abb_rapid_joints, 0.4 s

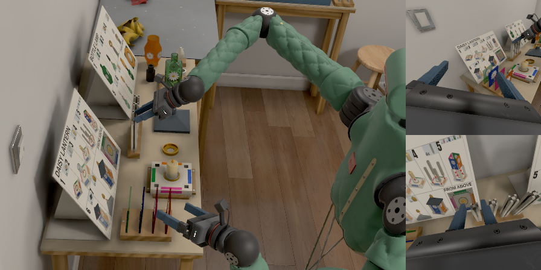R joints 105 62 -105 121 -139 62 76, 824 -306 936, 82 -2 -57, -3 -100 0, 34. L joints 28 29 2 131 -118 67 -29, 716 230 1038, 74 -67 -11, -64 -63 -43, 110. Torso joints 489. Camera 800 1238 2115, -10 -77 -63, -99 6 9
T_ROB_R: MoveAbsJ [105.1,61.8,-105.3,121.0,-138.7,62.0,76.3], vmax, fine, tool0;
T_ROB_R: g_MoveTo 33.5;
T_ROB_L: MoveAbsJ [28.5,28.7,1.6,130.8,-117.8,67.0,-28.7], vmax, fine, tool0;
T_ROB_L: g_MoveTo 110.0;
Set_torso [488.9];

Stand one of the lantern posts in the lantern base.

T_ROB_R: MoveAbsJ [102.5,60.8,-106.2,119.3,-141.8,60.4,78.1], vmax, fine, tool0;
T_ROB_L: MoveAbsJ [28.2,28.7,1.6,130.8,-117.8,66.9,-28.8], vmax, fine, tool0;
Set_torso [490.6];
